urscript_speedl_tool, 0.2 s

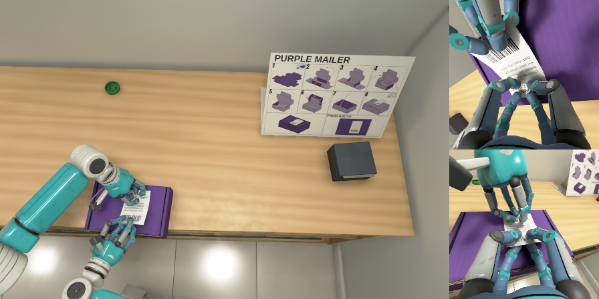R -276 919 107, 32 38 87, 67 55 -49, 15, tips 0 -15 123, 14 0 123, 0 14 123, -15 0 123. L -263 936 190, 31 93 -21, -93 24 -28, 17, tips 0 15 122, 16 0 123, 0 -16 123, -15 0 122. Base. Camera 1845, 1 94 34, 100 -1 0

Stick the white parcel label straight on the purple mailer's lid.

speedl(in_tool([-0.002, 0.009, -0.020, 0.00, 0.00, 0.00]), a=5) # right
rq_move(223) # right
set_thumb([0.000, 0.000, 0.000]) # right
set_index([0.000, 0.000, 0.000]) # right
set_middle([0.000, 0.000, 0.000]) # right
set_ring([0.000, 0.000, 0.000]) # right
speedl(in_tool([0.000, 0.000, 0.000, 0.00, 0.00, 0.00]), a=5) # left
rq_move(202) # left
set_thumb([0.000, 0.005, 0.000]) # left
set_index([0.000, 0.000, 0.000]) # left
set_middle([0.000, 0.000, 0.000]) # left
set_ring([0.000, 0.000, 0.000]) # left
set_base([0.000, 0.000, 0.00])
